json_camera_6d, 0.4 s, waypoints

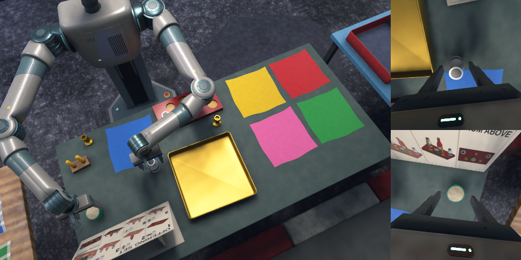R -463 355 1162, 5 40 91, -91 39 -12, 94. L -202 160 1259, 5 40 92, -91 40 -12, 80. Base. Camera 1274, -4 -40 -92
{"right": {"position": [-0.463, 0.355, 1.162], "rotation": [0.405, 0.829, -0.386, -0.913, 0.390, -0.119], "gripper": 0.094}, "left": {"position": [-0.202, 0.160, 1.259], "rotation": [0.411, 0.828, -0.383, -0.910, 0.396, -0.121], "gripper": 0.080}, "base": [0.000, 0.000, 0.000]}

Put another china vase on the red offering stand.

{"right": {"position": [-0.462, 0.355, 1.162], "rotation": [0.404, 0.830, -0.384, -0.913, 0.388, -0.121], "gripper": 0.094}, "left": {"position": [-0.201, 0.172, 1.285], "rotation": [0.410, 0.827, -0.385, -0.911, 0.394, -0.122], "gripper": 0.080}, "base": [0.000, 0.000, 0.000]}
